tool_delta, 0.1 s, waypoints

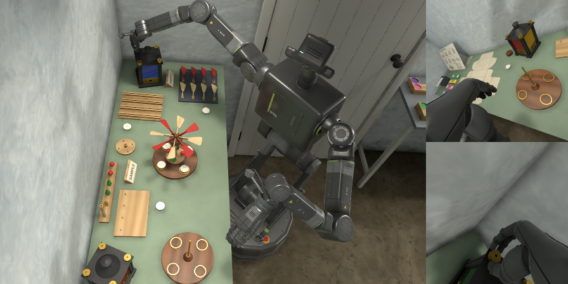R -259 1343 1507, 0 100 0, -40 0 92, 20, tips 13 29 124, 24 62 125, 6 65 125, -10 41 57, -22 40 52. L 223 1235 514, 0 100 0, 74 0 67, 96, tips 15 12 123, 21 -106 124, 4 -106 125, -13 -107 122, -28 -104 102. Base. Camera 1521, 8 81 57, 99 -10 0

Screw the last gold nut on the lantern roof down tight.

R499500500500500457504t501498500i500503500m500502500r500500500l501500500 L499501500500500500500 B500500500
